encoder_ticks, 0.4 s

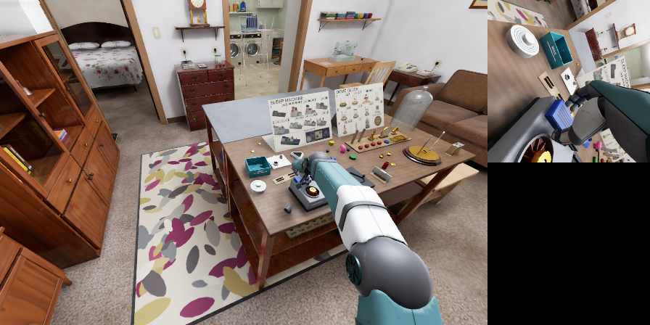R joints -58 52 57 28 -36, 474 651 88, 40 -3 -92, 7 100 0, 52, tips 16 13 124, 21 79 125, 4 80 126. Torso joints 485. Base. Head 63 40. Camera -21 249 667, 35 68 -64, 89 -45 0
1387,2644,2695,2363,1643,52,16,13,124,21,79,125,4,80,126,485,0,0,2048,2765,2504

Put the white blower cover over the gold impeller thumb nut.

1387,2634,2690,2377,1643,52,16,13,124,22,80,125,4,80,125,485,0,0,2048,2764,2504
